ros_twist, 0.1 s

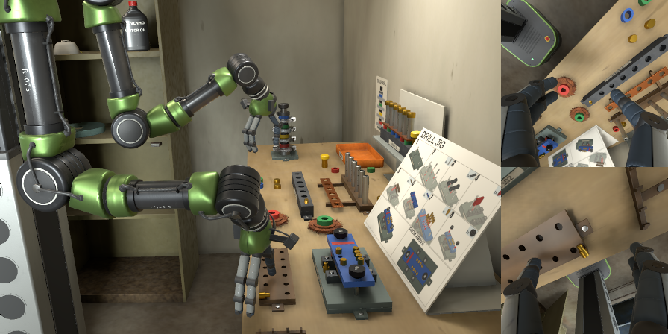R 433 -228 39, 0 0 -100, -41 -91 0, 126, tips 0 -75 145, 12 73 147, -12 74 147. L 482 297 201, 0 0 -100, 77 64 0, 78, tips 0 48 146, 12 -47 147, -12 -47 147. Base. Camera 410 -1038 531, 2 96 -29, 100 -3 -4

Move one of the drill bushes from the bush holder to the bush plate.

right_twist: {linear: {x: 0.002, y: 0.009, z: 0.040}, angular: {x: 0.00, y: 0.19, z: 0.61}}
right_gripper: {position: 0.112}
right_thumb: {thumb_x: 0.000, thumb_y: 0.072, thumb_z: -0.002}
right_index: {index_x: 0.000, index_y: -0.079, index_z: -0.001}
right_middle: {middle_x: 0.000, middle_y: -0.076, middle_z: -0.001}
left_twist: {linear: {x: 0.000, y: 0.000, z: 0.000}, angular: {x: 0.00, y: 0.00, z: 0.00}}
left_gripper: {position: 0.079}
left_thumb: {thumb_x: 0.000, thumb_y: 0.000, thumb_z: 0.000}
left_index: {index_x: 0.000, index_y: 0.000, index_z: 0.000}
left_middle: {middle_x: 0.000, middle_y: 0.000, middle_z: 0.000}
cmd_vel: {linear: {x: 0.000, y: 0.000}, angular: {z: 0.00}}
